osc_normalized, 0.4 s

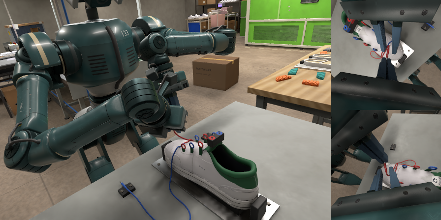R 438 -24 148, -33 61 -72, 88 48 0, 19. L 418 11 158, 39 -3 -92, -85 -40 -35, 2. Base. Camera 822 -339 447, -71 55 -44, 65 76 -11

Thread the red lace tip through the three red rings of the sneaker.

[0.002, 0.007, -0.005, 0.010, 0.004, 0.008, 1.00, 0.000, 0.000, 0.000, 0.000, 0.000, 0.000, 1.00, 0.000, 0.000, 0.000]
